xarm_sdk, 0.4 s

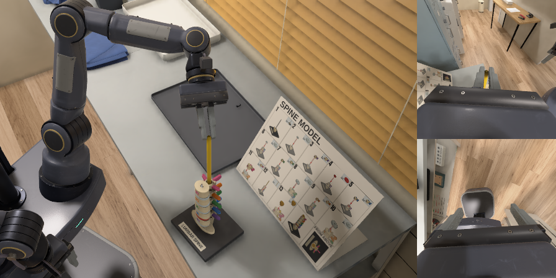R 369 -151 1043, 0 0 -100, 0 -100 0, 110. L 499 277 1197, 56 -66 -50, -76 -65 0, 9. Base. Camera 866 -298 1981, -35 55 -76, 85 53 -1
right.set_servo_cartesian([369.4, -151.4, 1042.5, 179.9, 0.1, 0.0])
right.set_gripper_position(850)
left.set_servo_cartesian([499.0, 277.3, 1197.3, 179.7, -59.9, -49.0])
left.set_gripper_position(72)
base.move(0.0, 0.0, 0.0)

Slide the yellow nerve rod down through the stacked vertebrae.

left.set_servo_cartesian([499.0, 277.3, 1145.8, 179.7, -59.9, -49.0])
left.set_gripper_position(0)
